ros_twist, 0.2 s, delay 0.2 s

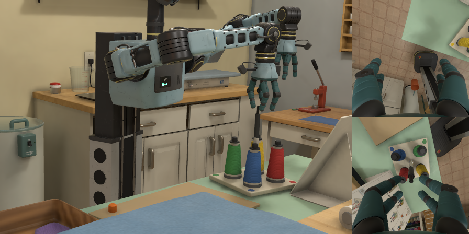R 508 -86 257, 1 0 -100, -78 62 -1, 34, tips 19 -25 131, 19 25 131, -19 25 131, -19 -25 131. L 449 300 315, 0 0 -100, 0 -100 0, 112, tips 19 66 131, 19 -66 131, -19 -66 131, -19 66 131. Base. Camera 1075 -1655 524, -48 86 -19, 87 49 3

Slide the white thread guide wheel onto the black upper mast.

right_twist: {linear: {x: -0.022, y: -0.273, z: -0.095}, angular: {x: 0.01, y: -0.01, z: -0.38}}
right_gripper: {position: 0.034}
right_thumb: {thumb_x: 0.000, thumb_y: 0.000, thumb_z: 0.000}
right_index: {index_x: 0.000, index_y: 0.000, index_z: 0.000}
right_middle: {middle_x: 0.000, middle_y: 0.000, middle_z: 0.000}
right_ring: {ring_x: 0.000, ring_y: 0.000, ring_z: 0.000}
left_twist: {linear: {x: 0.000, y: 0.000, z: 0.000}, angular: {x: 0.00, y: 0.00, z: 0.00}}
left_gripper: {position: 0.112}
left_thumb: {thumb_x: 0.000, thumb_y: 0.000, thumb_z: 0.000}
left_index: {index_x: 0.000, index_y: 0.000, index_z: 0.000}
left_middle: {middle_x: 0.000, middle_y: 0.000, middle_z: 0.000}
left_ring: {ring_x: 0.000, ring_y: 0.000, ring_z: 0.000}
cmd_vel: {linear: {x: 0.000, y: 0.000}, angular: {z: 0.00}}
